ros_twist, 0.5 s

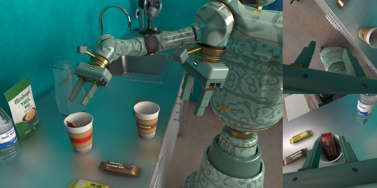R 768 -61 171, 70 40 -59, 51 -86 1, 40. L 554 217 238, 12 -11 -99, -17 -98 9, 60. Camera 906 593 526, -43 -77 -46, -87 49 0

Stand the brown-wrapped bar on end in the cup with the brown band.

right_twist: {linear: {x: -0.085, y: -0.147, z: 0.101}, angular: {x: 0.00, y: 0.00, z: 0.00}}
right_gripper: {position: 0.040}
left_twist: {linear: {x: 0.104, y: -0.054, z: -0.133}, angular: {x: -0.21, y: -0.46, z: -0.42}}
left_gripper: {position: 0.060}
